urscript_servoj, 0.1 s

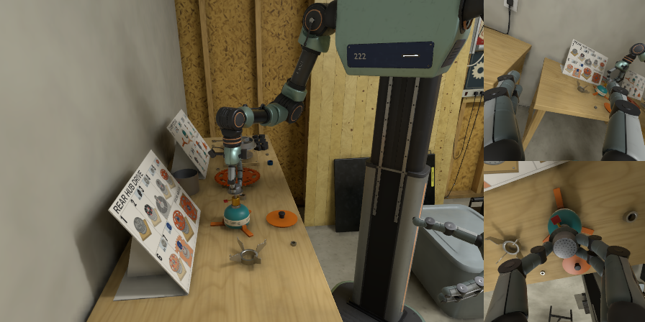R joints -2 22 102 22 -99 150, 408 -344 150, 0 0 -100, -82 -57 0, 32, tips 0 -25 145, 12 24 147, -12 24 146. L joints -8 28 73 127 -64 -1, 473 255 212, 58 -81 -7, -74 -56 38, 126, tips 0 75 145, 12 -74 147, -12 -74 147. Torso joints 930. Base. Camera 1047 333 598, -66 -66 -36, -69 72 -5
servoj([-0.0284, 0.3808, 1.7756, 0.3838, -1.7329, 2.6153]) # right
rq_move(190) # right
set_thumb([0.000, -0.025, 0.145]) # right
set_index([0.012, 0.024, 0.147]) # right
set_middle([-0.012, 0.024, 0.146]) # right
servoj([-0.1382, 0.4887, 1.2751, 2.2227, -1.1104, -0.0182]) # left
rq_move(0) # left
set_thumb([0.000, 0.075, 0.145]) # left
set_index([0.012, -0.074, 0.147]) # left
set_middle([-0.012, -0.074, 0.147]) # left
set_torso([0.930])
set_base([0.000, 0.000, 0.0000])

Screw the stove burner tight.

servoj([-0.0279, 0.3784, 1.7706, 0.3815, -1.7305, 2.9184]) # right
rq_move(220) # right
set_thumb([0.000, -0.013, 0.142]) # right
set_index([0.012, 0.014, 0.144]) # right
set_middle([-0.012, 0.015, 0.144]) # right
set_base([0.000, 0.000, 0.0002])
